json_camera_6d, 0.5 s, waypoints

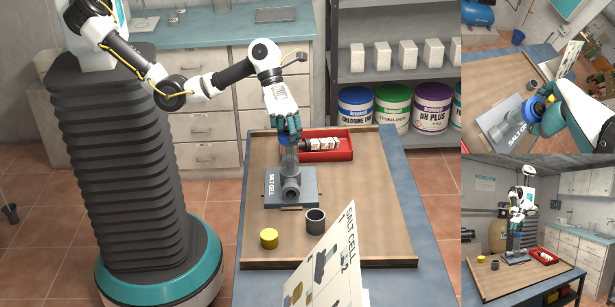R 155 -54 1393, 11 82 56, 32 50 -80, 51, tips 14 12 124, 24 79 125, 6 78 125, -10 41 57, -21 40 52. Base. Camera 949, -10 -83 -56
{"arm": {"position": [0.155, -0.054, 1.393], "rotation": [0.941, -0.266, 0.209, 0.320, 0.504, -0.802], "gripper": 0.051, "thumb": [0.014, 0.012, 0.124], "index": [0.024, 0.079, 0.125], "middle": [0.006, 0.078, 0.125], "ring": [-0.010, 0.041, 0.057], "little": [-0.021, 0.040, 0.052]}, "base": [0.000, 0.000, 0.000]}

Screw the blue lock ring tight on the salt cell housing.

{"arm": {"position": [0.155, -0.055, 1.394], "rotation": [0.945, 0.094, -0.314, -0.313, 0.551, -0.774], "gripper": 0.035, "thumb": [0.018, 0.037, 0.121], "index": [0.023, 0.067, 0.123], "middle": [0.006, 0.066, 0.122], "ring": [-0.010, 0.043, 0.056], "little": [-0.021, 0.041, 0.052]}, "base": [0.000, 0.000, 0.000]}
